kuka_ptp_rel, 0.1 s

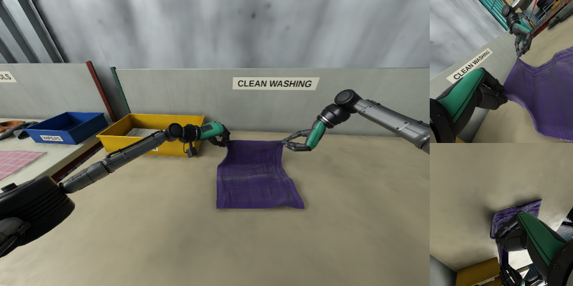R joints 95 38 -78 49 111 -86 148, 679 -231 939, 48 75 -46, -57 -14 -81, 0, tips 14 41 124, 23 50 126, 3 50 126, -13 47 122, -28 49 110. L joints 74 37 -66 81 107 -28 -48, 662 17 932, 38 -45 -81, -35 74 -58, 0, tips 13 -36 125, 19 -53 126, 4 -50 126, -13 -47 122, -28 -49 110. Torso joints 201. Base. Head 6 24. Camera 172 9 1267, 82 9 -56, 10 -100 -2

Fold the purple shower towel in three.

R: PTP_REL {A1 -0.98, A2 -0.86, A3 0.36, A4 -1.27, A5 -0.24, A6 2.31, A7 -0.97}
L: PTP_REL {A1 -0.10, A2 -0.83, A3 -0.83, A4 -1.44, A5 -1.24, A6 1.89, A7 1.35}
L: GRIP(0.0)
